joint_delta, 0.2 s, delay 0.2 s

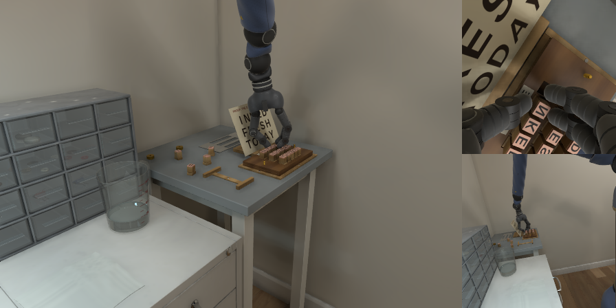R joints -27 120 -91 94 17 26 -53, -57 -999 50, -21 3 -98, -85 49 20, 15, tips 0 -20 177, 15 15 176, -15 22 178. Torso joints 678. Base. Camera 445 -89 409, -34 -87 -36, -93 37 -1

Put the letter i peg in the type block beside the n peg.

R504513492504505509500502t500498500i500502501m500497500 B500500500
